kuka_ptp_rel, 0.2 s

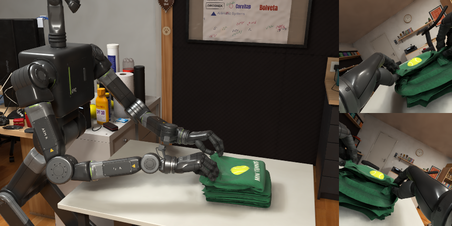R joints 24 14 -21 81 -1 -13 30, 652 -136 905, 71 27 -65, 67 4 74, 1, tips 15 40 124, 18 56 126, 5 56 126, -13 49 121, -28 50 109. L joints 36 13 -53 78 -46 -39 90, 642 24 908, 74 -18 -65, -67 -4 -75, 0, tips 16 -42 123, 25 -55 126, 3 -57 125, -13 -50 122, -28 -52 110. Torso joints 337. Base. Camera 839 -1316 1531, -27 91 -32, 96 28 0

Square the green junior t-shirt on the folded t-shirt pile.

R: PTP_REL {A1 -1.12, A2 0.14, A3 0.31, A4 1.63, A5 -0.20, A6 -0.56, A7 -0.06}
R: GRIP(0.0)
L: PTP_REL {A1 -0.79, A2 0.39, A3 0.00, A4 1.49, A5 0.07, A6 -0.67, A7 -0.53}
